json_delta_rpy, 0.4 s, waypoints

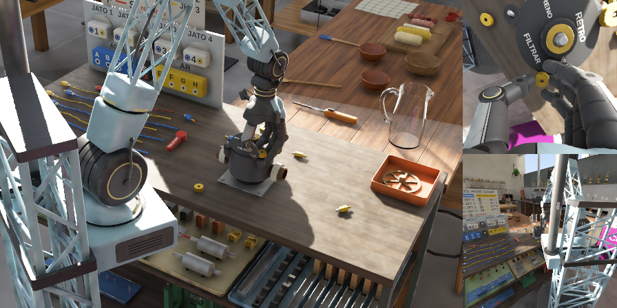R 562 142 972, 0 0 -100, 100 9 0, 22, tips 0 -20 175, 30 13 176, 0 25 179, -30 13 176. Base. Camera -321 -1158 2010, 43 71 -56, 87 -50 4

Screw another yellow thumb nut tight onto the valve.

{"arm": {"position": {"x": 1.5, "y": 3.9, "z": -0.9}, "rotation": {"roll": 0.0, "pitch": 0.0, "yaw": -45.5}, "grip": 0.04, "thumb": {"thumb_x": 0.0, "thumb_y": 9.0, "thumb_z": -3.2}, "index": {"index_x": 0.0, "index_y": 0.2, "index_z": 0.0}, "middle": {"middle_x": 0.0, "middle_y": -12.8, "middle_z": -3.6}, "ring": {"ring_x": 0.0, "ring_y": 0.3, "ring_z": 0.1}}, "base": {"forward": 0.1, "left": 0.1, "turn_left": 0.0}}
